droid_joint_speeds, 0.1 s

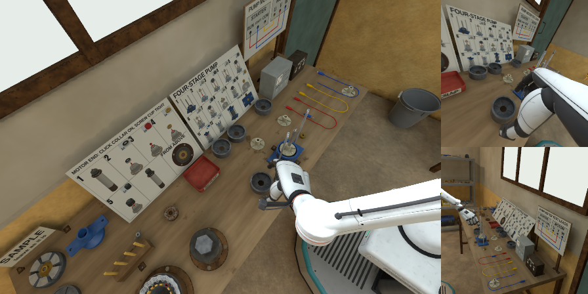R joints -44 13 114 -77 77 121, 561 226 96, 35 2 -94, 45 -88 15, 72, tips 21 3 177, 22 130 179, 9 62 106, -14 57 93, -31 55 85. Torso joints 403. Base. Camera 468 521 802, 40 -36 -84, -75 -66 -8

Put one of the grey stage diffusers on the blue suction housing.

[0.13, 0.25, -0.06, -0.05, -0.23, 0.20, 0.47, 0.000, 0.000, 0.000, 0.000, 0.000, 0.000, 0.000, 0.000, 0.000, 0.000, 0.000, 0.000, 0.000, 0.000, 0.000, 0.000, 0.000, 0.000, 0.00]
